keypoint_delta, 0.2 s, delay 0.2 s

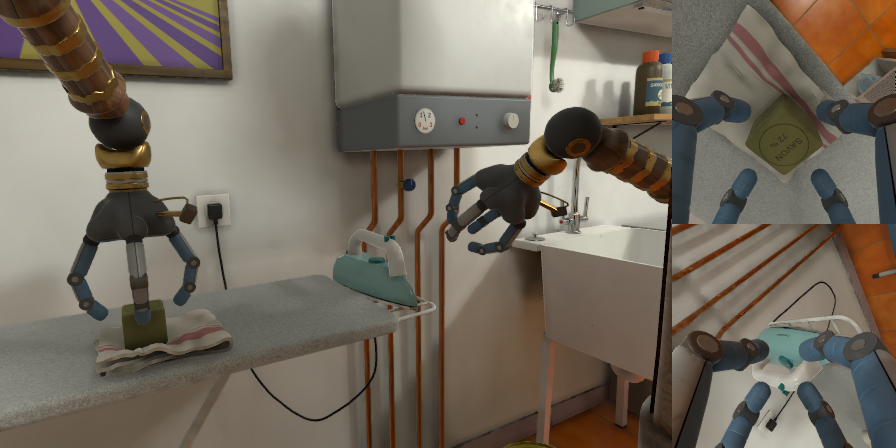R 264 160 871, -42 66 62, -78 9 -62, 50, tips 0 -35 179, 35 0 179, 0 35 179, -35 0 178. L -323 216 654, 1 100 -1, 45 -1 -90, 94, tips 0 57 179, 58 0 179, 0 -57 178, -57 0 179. Camera 1181, -1 15 99, 100 4 0

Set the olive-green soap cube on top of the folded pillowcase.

R500500500504499502497500497t500500499i499500500m500499500r500500500 L501530499501500497497499505t500500500i500500500m500500500r501500500
